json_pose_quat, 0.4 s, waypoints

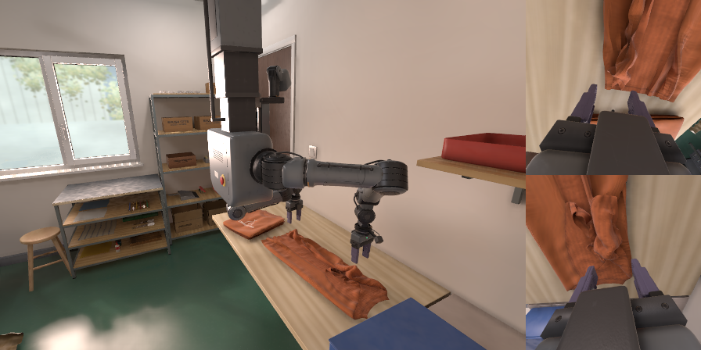R 447 -256 926, 0 0 -100, 99 11 0, 64. L 411 222 911, -1 0 -100, -99 -12 1, 58. Base. Camera -357 -954 1587, 42 87 -27, 90 -44 -2
{"right": {"position": [0.447, -0.256, 0.926], "rotation": [0.001, -0.667, -0.745, 0.002], "gripper": 0.064}, "left": {"position": [0.411, 0.222, 0.911], "rotation": [0.001, 0.747, -0.665, -0.003], "gripper": 0.058}, "base": [0.000, 0.000, 0.000]}

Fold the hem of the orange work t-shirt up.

{"right": {"position": [0.447, -0.240, 0.876], "rotation": [0.001, -0.667, -0.745, 0.001]}, "left": {"position": [0.412, 0.213, 0.866]}}
